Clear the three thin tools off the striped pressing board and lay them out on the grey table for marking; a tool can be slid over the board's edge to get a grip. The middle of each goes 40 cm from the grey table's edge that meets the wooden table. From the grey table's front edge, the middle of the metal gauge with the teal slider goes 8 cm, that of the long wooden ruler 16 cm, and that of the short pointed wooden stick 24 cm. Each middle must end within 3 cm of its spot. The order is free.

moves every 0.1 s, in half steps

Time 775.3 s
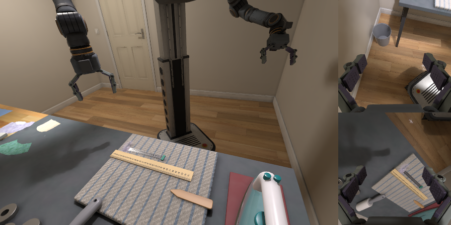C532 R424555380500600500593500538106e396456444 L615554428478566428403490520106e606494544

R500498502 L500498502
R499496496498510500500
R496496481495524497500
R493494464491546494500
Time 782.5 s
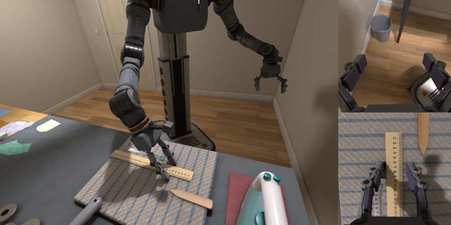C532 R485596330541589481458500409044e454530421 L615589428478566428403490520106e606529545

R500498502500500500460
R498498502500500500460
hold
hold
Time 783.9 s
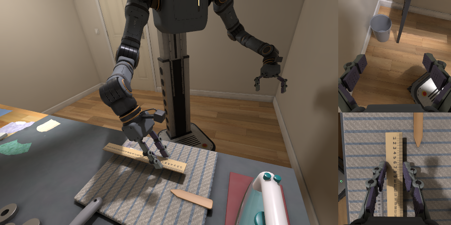C532 R480588332541589481458500409034e446531424 L615589428478566428403490520106e606529545

hold
R500498500
hold
R495496505
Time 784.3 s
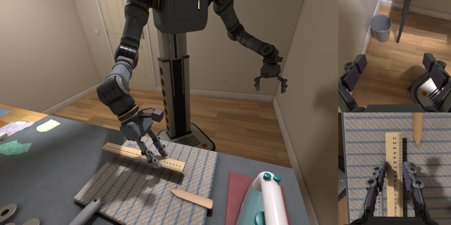C532 R480588332541589481458500409034e446531424 L615589428478566428403490520106e606529545

R471496512
R442494522
R409492534
R387492541
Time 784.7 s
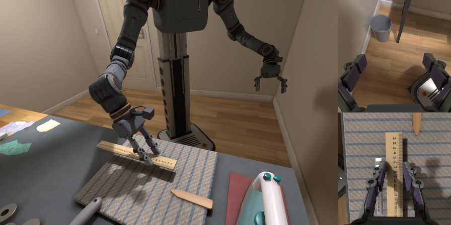C532 R473587334541589481458500409034e439531427 L615589428478566428403490520106e606529545

R373494547
R371494548
R371496548
R373496549
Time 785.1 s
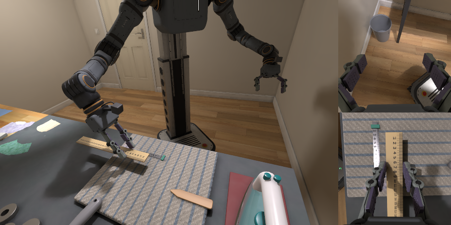C532 R449586343541589481458500409034e421525435 L615589428478566428403490520106e606529545

R371496548
R373498549
R371498548
R373500549
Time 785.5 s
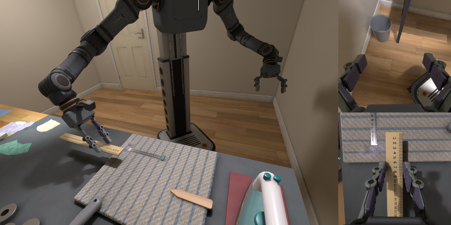C532 R429586350542589481458500409034e407514441 L615589428478566428403490520106e606529544

R380510546
R391522542
R411536534
R429546526
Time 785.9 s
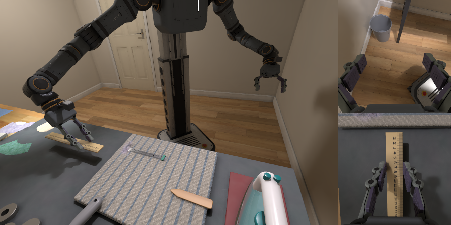C532 R405590359542589481458500409034e404510442 L615589428478566428403490520106e606529544

R453550519
R472548515
R488538508
R497528505500500502512
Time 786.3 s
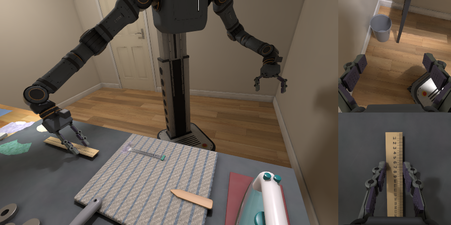C532 R398598361542589481458500409034e410515438 L615589428478566428403490520106e606529544

hold
R502504502
hold
hold
hold
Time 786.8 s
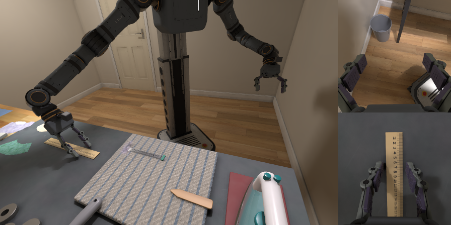C532 R398600361542589481458500409046e411516436 L615589428478566428403490520106e606529544

hold
R504482501
R513464499
R534442493
R561432491500500500486
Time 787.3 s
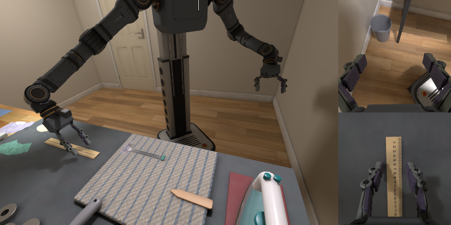C532 R399597361541589481458500409046e407513440 L615589428478566428403490520106e606529544

R589438484500500498500
R606452482499498494500
R617472478498496491500
R620484476496496491500
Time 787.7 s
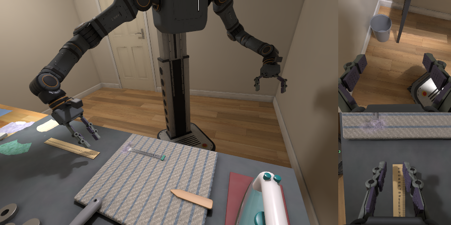C532 R417587357543588481459500409032e402508444 L615589428478566428403490520106e606529544

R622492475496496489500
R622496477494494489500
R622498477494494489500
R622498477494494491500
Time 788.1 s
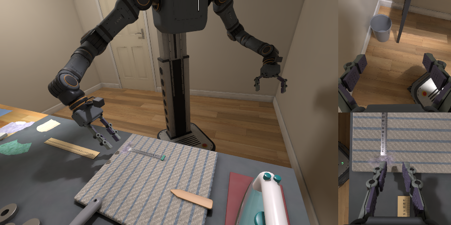C532 R439587353549585480462500408032e408517443 L615589428478566428403490520106e606529544

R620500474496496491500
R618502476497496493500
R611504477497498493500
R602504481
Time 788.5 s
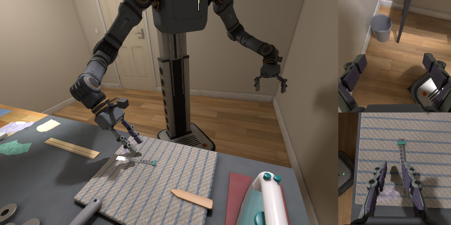C532 R460587348553582480464500407032e420527439 L615589428479566428403490520106e606529544

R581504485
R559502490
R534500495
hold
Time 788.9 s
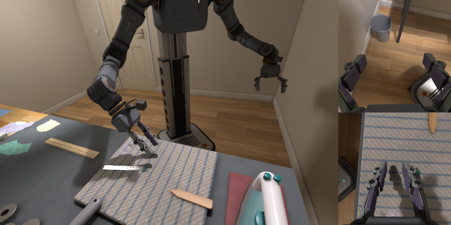C532 R472588346554582480464500407032e429532437 L615589428478566428403490520106e606529544

hold
hold
R480498490
R460498477
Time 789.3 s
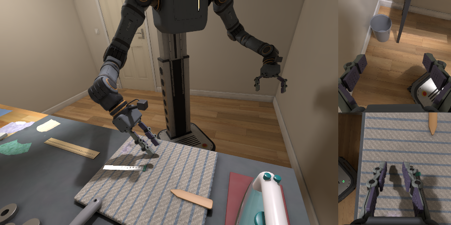C532 R472588345554582479464500407032e429532437 L615589428478566428403490520106e606529544

R439498462500498500500
R430498456
R433498459
R447496470
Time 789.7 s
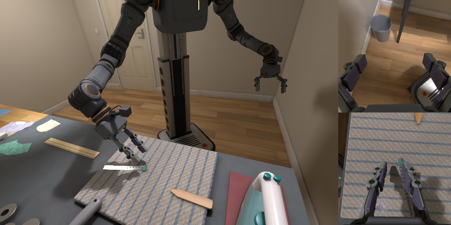C532 R461588338554582480465501406032e430528429 L615589428478566428403490520106e606529544

R469496483
hold
hold
R500498502
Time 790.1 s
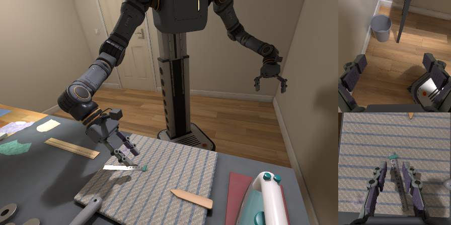C532 R457588335554582480465500406032e431526427 L615589428478566428403490520106e606529545

hold
R502498502
R511500498500494500500
R522502494500488500500
R528504492500482500500
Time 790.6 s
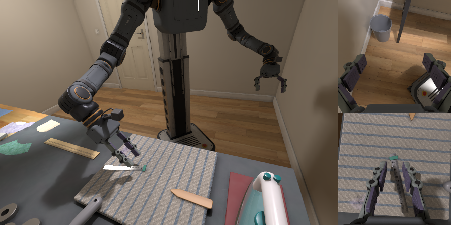C532 R458589335555582482468500405032e433526425 L615589428478566428403490520106e606529545

R528508492500480502500
R528516494500482502500
R524524495500488502500
R519528498500494500500
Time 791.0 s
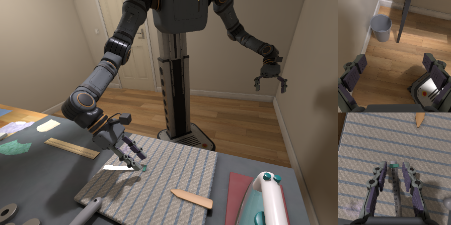C532 R463592333556582488478500402032e441523418 L615589428478566428403490520106e606529545

R512526501
R506520501
R503512503
R502504502
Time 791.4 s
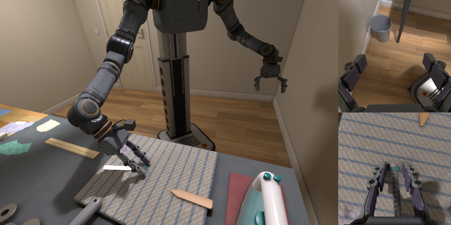C532 R465596333556582488480500402032e444521415 L615589428478566428403490520106e606529545

hold
hold
R500500502500500500468
hold
hold
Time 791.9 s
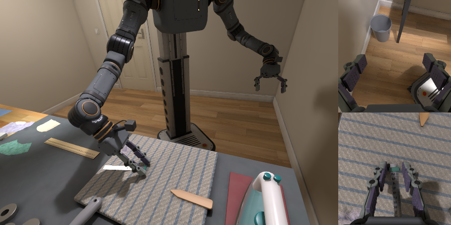C532 R465596333556582488479500402031e445521415 L615589428478566428403490520106e606529545

hold
hold
hold
hold
